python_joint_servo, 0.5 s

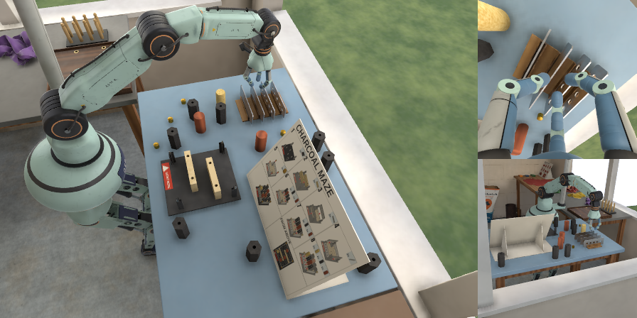R joints -10 46 50 1 76 6, 619 128 111, -4 5 -100, 100 8 -3, 26, tips 0 -21 147, 18 11 147, -18 10 147. Torso joints 238. Base. Camera 321 -721 932, 14 53 -84, 97 -24 1
arm.servo_j([-0.182, 0.796, 0.875, 0.026, 1.334, 0.099])
arm.gripper.move(0.026)
arm.move_thumb(0.000, -0.021, 0.147)
arm.move_index(0.018, 0.011, 0.147)
arm.move_middle(-0.018, 0.010, 0.147)
torso.move(0.238)
base.move(0.000, 0.000, 0.000)

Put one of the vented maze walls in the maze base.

arm.servo_j([-0.138, 1.030, 0.460, 0.038, 1.514, 0.110])
arm.move_middle(-0.019, 0.010, 0.147)
